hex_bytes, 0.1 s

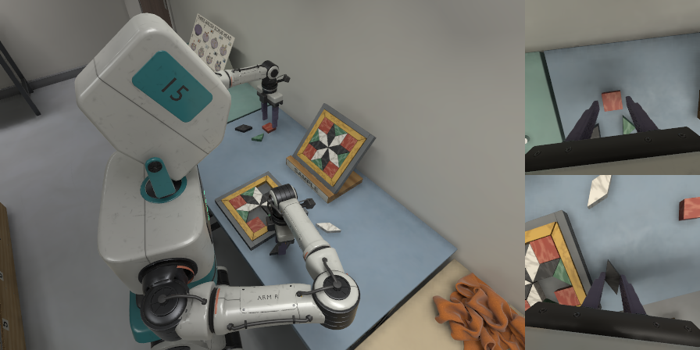R 41 893 498, 0 100 0, 17 0 -99, 34. L 16 881 1145, 0 100 0, 60 0 -80, 63. Camera 927, -2 74 67, 100 2 0

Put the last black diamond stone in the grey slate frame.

7D87A37898038027BAC8A80080080080080080081A
